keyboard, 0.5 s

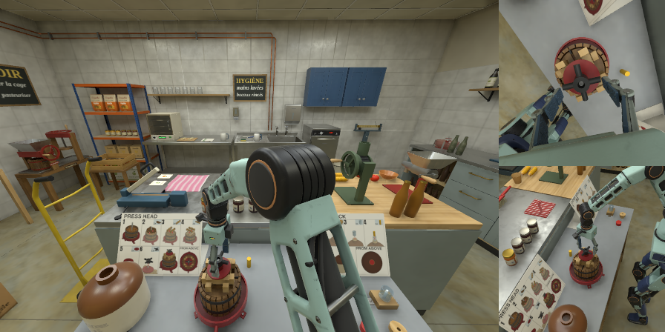R -108 567 454, 0 100 -1, 23 1 97, 92. Base. Camera 818, 0 37 93, 100 0 0

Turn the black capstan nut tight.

> a10 w3
